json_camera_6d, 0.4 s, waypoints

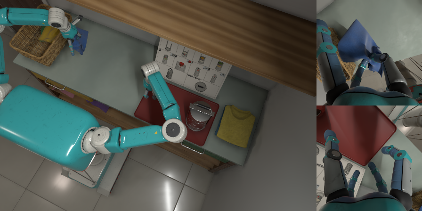R -32 -83 1246, 1 34 94, -82 -53 20, 79, tips 0 -87 116, 44 0 123, 0 5 122, -45 0 123. L -445 -364 1282, 7 15 99, 100 6 -8, 2, tips 0 6 122, 96 0 109, 0 -10 124, -95 0 109. Base. Camera 1330, 0 -34 -94
{"right": {"position": [-0.032, -0.083, 1.246], "rotation": [-0.569, 0.776, -0.274, -0.823, -0.532, 0.200], "gripper": 0.079, "thumb": [0.000, -0.087, 0.116], "index": [0.044, 0.000, 0.123], "middle": [0.000, 0.005, 0.122], "ring": [-0.045, 0.000, 0.123]}, "left": {"position": [-0.445, -0.364, 1.282], "rotation": [0.068, -0.987, 0.144, 0.995, 0.057, -0.079], "gripper": 0.002, "thumb": [0.000, 0.006, 0.122], "index": [0.096, 0.000, 0.109], "middle": [0.000, -0.010, 0.124], "ring": [-0.095, 0.000, 0.109]}, "base": [0.000, 0.000, 0.000]}

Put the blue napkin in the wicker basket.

{"right": {"position": [-0.032, -0.083, 1.246], "rotation": [-0.568, 0.776, -0.274, -0.823, -0.532, 0.200], "gripper": 0.080, "thumb": [0.000, -0.087, 0.116], "index": [0.045, 0.000, 0.124], "middle": [0.000, 0.005, 0.122], "ring": [-0.045, 0.000, 0.124]}, "left": {"position": [-0.527, -0.404, 1.283], "rotation": [0.500, -0.865, 0.047, 0.861, 0.490, -0.138], "gripper": 0.000, "thumb": [0.000, 0.002, 0.120], "index": [0.096, 0.000, 0.109], "middle": [0.000, -0.002, 0.120], "ring": [-0.097, 0.000, 0.109]}, "base": [0.000, 0.000, 0.000]}
